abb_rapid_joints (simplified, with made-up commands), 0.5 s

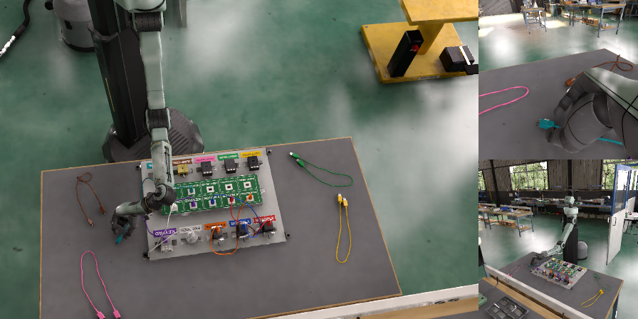R joints 39 41 55 -51 -89 134, 507 -587 830, 19 -59 -79, -95 -31 0, 12, tips 20 34 149, 21 78 150, 8 53 90, -14 48 80. Torso joints 573. Base. Camera 1217 -895 2754, -27 40 -87, 74 67 8
MoveAbsJ [39.0,40.5,55.2,-50.5,-88.6,134.0], v10, fine, tool0;
g_MoveTo 11.9;
Set_thumb [19.6,34.1,148.6];
Set_index [20.7,77.5,150.1];
Set_middle [7.7,52.6,89.7];
Set_ring [-13.7,48.3,79.7];
Set_torso [572.7];
Set_base [0.0,0.0,0.0];

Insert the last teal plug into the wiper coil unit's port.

MoveAbsJ [39.8,43.7,47.0,-50.6,-84.9,137.5], v80, fine, tool0;
g_MoveTo 12.1;
Set_thumb [19.0,34.3,148.9];
Set_index [20.6,78.0,149.4];
Set_middle [7.4,52.6,89.2];
Set_ring [-13.7,47.9,79.4];
